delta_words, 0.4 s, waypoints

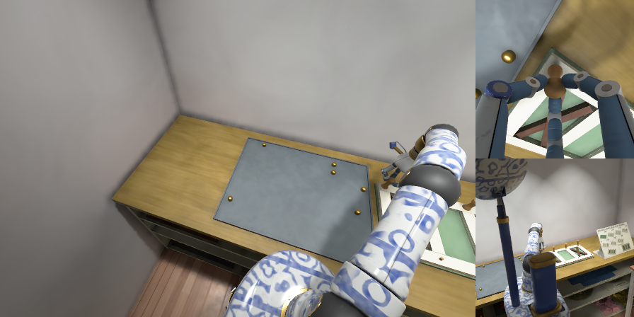R 632 691 449, -1 100 0, 97 1 -24, 22, tips 0 -19 145, 17 8 145, -17 10 146. Base. Camera 776, 0 78 63, 100 0 0

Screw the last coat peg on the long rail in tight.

R up 2 near 1 tipnear 1 cw 52 close 14t500512494i483492491m515490491 B500500500
